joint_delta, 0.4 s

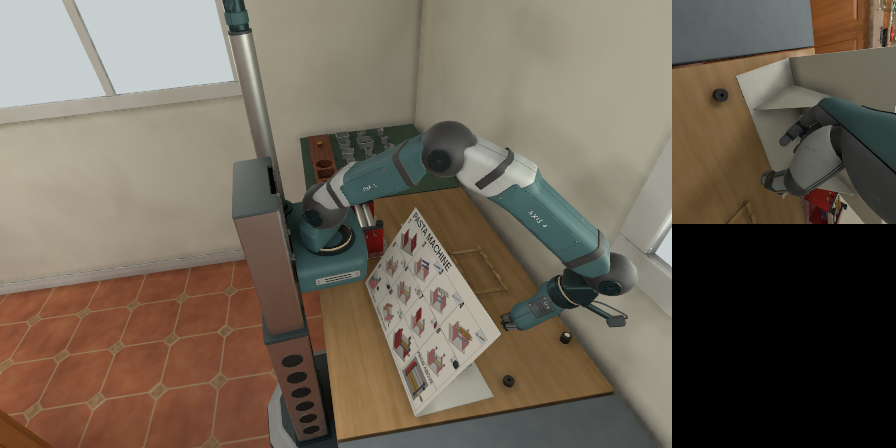R joints 41 47 80 87 118, 430 -296 160, 19 54 -82, -95 -10 -29, 25, tips 15 19 124, 15 75 125, 6 43 74. Torso joints 730. Base. Camera -29 -721 865, 12 78 -62, 97 -21 -8

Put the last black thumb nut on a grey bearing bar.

R529587425523648500t500500500i499500500m500500500 B500500500
